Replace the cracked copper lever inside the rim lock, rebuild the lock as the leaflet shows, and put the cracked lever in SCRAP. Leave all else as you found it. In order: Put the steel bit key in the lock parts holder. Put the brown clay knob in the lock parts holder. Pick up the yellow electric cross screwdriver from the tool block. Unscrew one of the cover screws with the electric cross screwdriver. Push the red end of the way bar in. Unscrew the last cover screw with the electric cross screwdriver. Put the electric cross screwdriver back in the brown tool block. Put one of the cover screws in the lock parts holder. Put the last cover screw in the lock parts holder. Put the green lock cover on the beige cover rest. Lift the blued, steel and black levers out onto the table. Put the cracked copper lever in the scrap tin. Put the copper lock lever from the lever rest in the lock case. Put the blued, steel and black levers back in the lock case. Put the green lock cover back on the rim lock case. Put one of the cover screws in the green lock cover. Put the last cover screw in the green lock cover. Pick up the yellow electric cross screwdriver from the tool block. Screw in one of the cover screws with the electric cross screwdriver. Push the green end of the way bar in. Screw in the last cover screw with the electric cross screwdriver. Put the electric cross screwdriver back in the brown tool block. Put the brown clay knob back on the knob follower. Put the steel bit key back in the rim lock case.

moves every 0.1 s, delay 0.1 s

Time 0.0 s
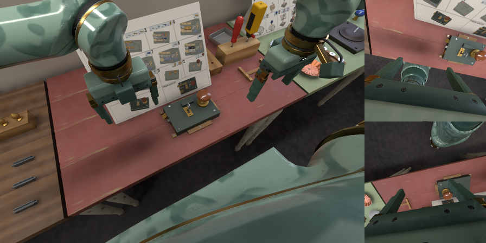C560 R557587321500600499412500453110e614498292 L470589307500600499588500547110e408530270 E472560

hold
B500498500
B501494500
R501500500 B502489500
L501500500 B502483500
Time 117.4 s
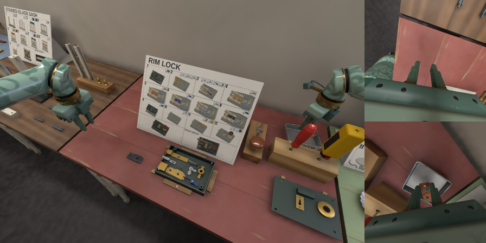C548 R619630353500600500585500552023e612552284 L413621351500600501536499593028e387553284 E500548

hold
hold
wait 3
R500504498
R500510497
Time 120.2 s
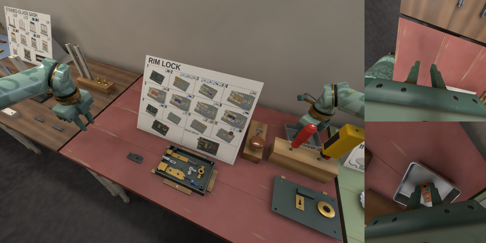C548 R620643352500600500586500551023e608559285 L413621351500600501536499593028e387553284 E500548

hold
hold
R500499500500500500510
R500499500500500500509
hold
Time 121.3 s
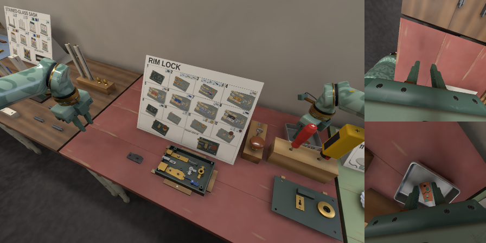C548 R619641352500600500586500551032e610558285 L412620348500600501539499592041e384552282 E500548

R498469498 L486485458500511500500
R494461496 L484484450499513500500
R489457494 L483486447499514500500
R483454491 L483490447499514500500
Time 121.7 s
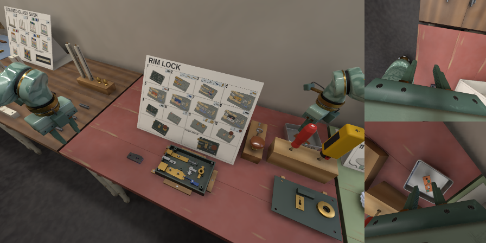C548 R618628351500600501586500551032e615551282 L406614332500600501553499585042e374548270 E500548

R477453489 L484494450499513500500
R472453487499499500500 L488497461499510500500
R469455486 L492499475499506500500
R467458485 L496500488499503500500
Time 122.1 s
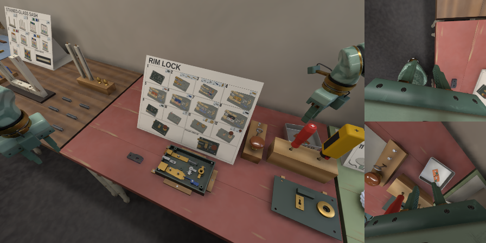C548 R606605346501600501586499552032e622539276 L400612313500600501567499575042e365544250 E500548

R465461484
R461470482 L500499499
R456482480
R452494478
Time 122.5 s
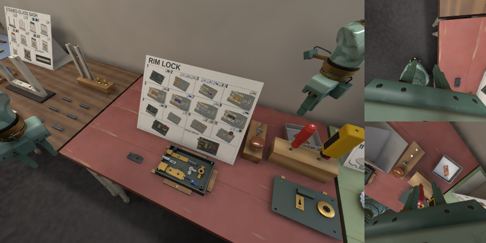C548 R590593339501600501586499552032e623534273 L400612312500600500567500574042e364544249 E500548

R451503477
R457507474
R468509470498500500500
R491509465
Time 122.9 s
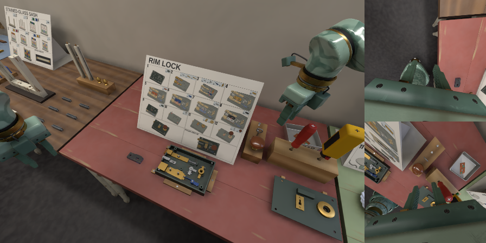C548 R573595328501600501586499552032e622535275 L400612312500600500567500574042e364544249 E500548

R512509461
R527508459
R534508459
R536508460
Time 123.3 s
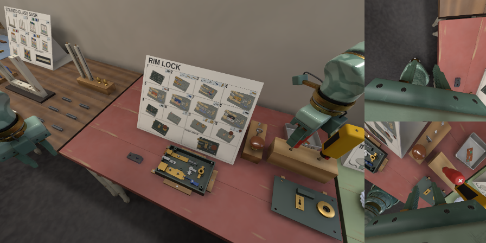C548 R580598314501600500586499551032e629537264 L400612312500600500567500574042e364544249 E500548

R534507463
R526505472
R517504481
R508502491
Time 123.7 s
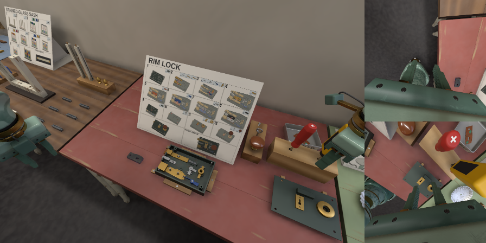C548 R593600299500600500586500551032e637540242 L400612312500600500567500574042e364544249 E500548

R503500497500500500500
hold
hold
R500500500
B501504494
